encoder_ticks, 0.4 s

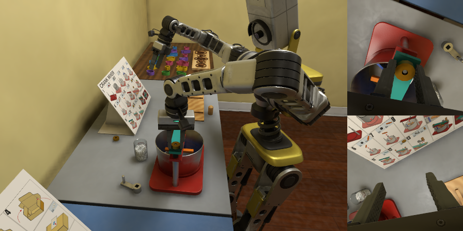R joints 98 85 -72 114 -89 94 -115, 406 -391 299, 38 1 -93, -53 -81 -23, 64. L joints 129 27 -129 106 -59 65 138, 420 121 208, 1 0 -100, 98 -21 1, 28. Torso joints 469. Base. Camera 567 745 705, -19 -84 -52, -98 22 0
3163,3014,1230,3351,1036,3114,740,64,3519,2356,579,3252,1373,2792,3615,28,469,0,0,2048

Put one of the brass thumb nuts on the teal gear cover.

3163,3014,1230,3351,1036,3114,740,64,3489,2378,617,3253,1341,2820,3414,17,469,0,0,2048
